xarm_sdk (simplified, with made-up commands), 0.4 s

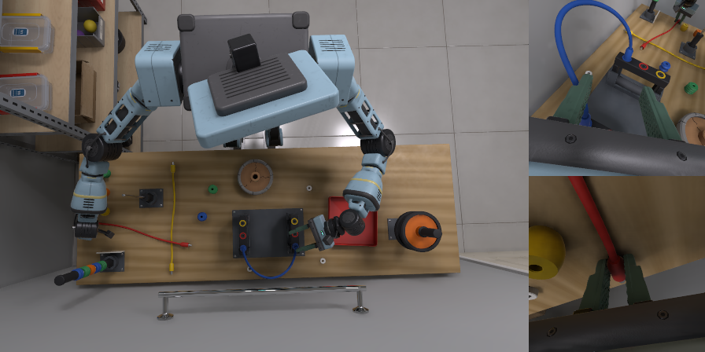R 470 -679 15, -9 -40 -91, 97 -24 1, 18. L 554 152 228, 30 -86 -41, -94 -33 1, 55. Base. Camera 443 31 1441, -10 1 -99, 3 100 1
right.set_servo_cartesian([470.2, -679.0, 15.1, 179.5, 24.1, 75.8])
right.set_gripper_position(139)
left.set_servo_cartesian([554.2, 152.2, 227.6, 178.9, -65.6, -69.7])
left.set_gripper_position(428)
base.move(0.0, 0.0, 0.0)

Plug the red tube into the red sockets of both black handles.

right.set_servo_cartesian([470.2, -677.0, 20.1, 179.0, 24.0, 75.5])
right.set_gripper_position(3)
left.set_servo_cartesian([553.2, 152.2, 228.6, 178.9, -65.6, -69.7])
